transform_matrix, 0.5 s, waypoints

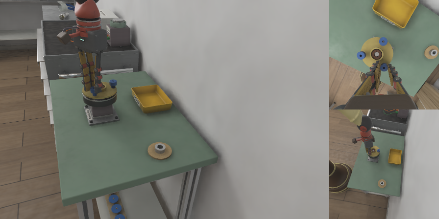R 615 200 142, 0 0 -100, 68 -73 0, 22. Camera 662 -508 507, 22 81 -54, 97 -21 9
matrix: 0.734 0.679 0.004 0.615 0.679 -0.734 -0.002 0.200 0.002 0.004 -1.000 0.142; gripper: 0.022

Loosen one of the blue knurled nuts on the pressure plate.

matrix: -0.276 0.961 0.002 0.615 0.961 0.276 0.001 0.201 0.000 0.002 -1.000 0.142; gripper: 0.000
